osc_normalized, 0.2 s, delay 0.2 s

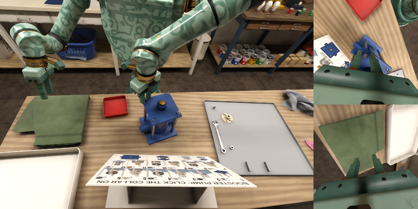R 445 -316 172, 34 -2 -94, 91 25 33, 38. L 407 87 193, -1 0 -100, -84 55 1, 25. Base. Camera 770 148 660, -59 -2 -81, -14 99 8

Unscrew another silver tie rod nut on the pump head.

[0.000, 0.000, 0.000, 0.000, 0.000, 0.000, 0.31, -0.002, -0.001, -0.001, 0.000, 0.000, -0.320, 0.62, 0.000, 0.000, 0.000]
